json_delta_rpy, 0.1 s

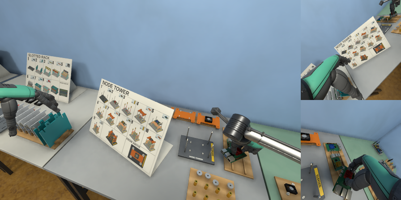R 479 -313 106, 2 -4 -100, 43 -90 4, 21, tips 15 29 124, 23 65 125, 6 65 125, -10 42 56, -22 42 51. L 383 371 314, 0 0 -100, -88 47 0, 96, tips 15 12 123, 21 -106 124, 4 -106 125, -13 -107 122, -28 -104 102. Base. Head 5 34. Camera 106 8 611, 80 7 -59, 9 -100 0

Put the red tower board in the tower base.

{"right": {"position": {"x": 1.7, "y": 4.3, "z": 3.7}, "rotation": {"roll": 0.4, "pitch": 0.0, "yaw": 4.1}, "grip": 0.06}}
